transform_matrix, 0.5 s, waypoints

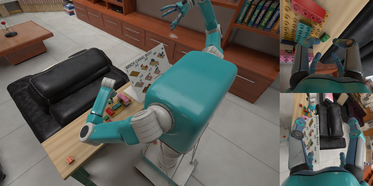R 355 -307 504, 48 69 -54, 82 -58 0, 126, tips 0 -73 123, 72 0 123, 0 72 123, -72 0 123. L 487 136 78, 34 -11 -93, 31 95 0, 47, tips 0 30 123, 30 0 123, 0 -30 123, -30 0 123. Base. Camera -119 489 858, 45 -50 -74, -76 -65 -2
right matrix: 0.317 0.817 0.482 0.355 0.442 -0.577 0.687 -0.307 0.839 -0.005 -0.544 0.504; gripper: 0.126; thumb: 0.000 -0.073 0.123; index: 0.072 0.000 0.123; middle: 0.000 0.072 0.123; ring: -0.072 0.000 0.123
left matrix: -0.888 0.306 0.342 0.487 0.287 0.952 -0.108 0.136 -0.359 0.002 -0.933 0.078; gripper: 0.047; thumb: 0.000 0.030 0.123; index: 0.030 0.000 0.123; middle: 0.000 -0.030 0.123; ring: -0.030 0.000 0.123
base: 0.000 0.000 0.000

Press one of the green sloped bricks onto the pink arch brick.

right matrix: 0.317 0.817 0.482 0.356 0.442 -0.577 0.687 -0.307 0.839 -0.005 -0.544 0.504
left matrix: -0.936 0.302 0.180 0.499 0.306 0.952 -0.007 0.131 -0.173 0.049 -0.984 0.065; index: 0.031 0.000 0.123; ring: -0.031 0.000 0.123
